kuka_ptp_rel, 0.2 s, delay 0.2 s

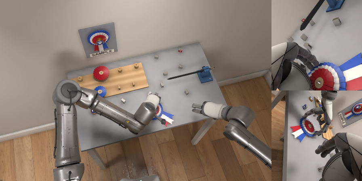R joints 29 87 -21 135 92 -52 -24, 527 -300 112, 32 -4 -95, 28 96 5, 101, tips 9 -8 133, 26 109 136, 7 110 135, -11 44 71. L joints 95 36 -99 125 45 -72 106, 557 -47 31, 1 3 -100, -97 26 0, 83, tips 11 -1 133, 25 -100 135, 7 -101 135, -11 -43 71. Torso joints 580. Base. Camera 55 -11 1328, 42 5 -91, 9 -100 -1

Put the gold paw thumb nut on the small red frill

R: GRIP(100.6)
L: PTP_REL {A1 1.00, A2 0.57, A3 0.95, A4 0.44, A5 1.62, A6 -0.23, A7 -0.60}
L: GRIP(83.3)
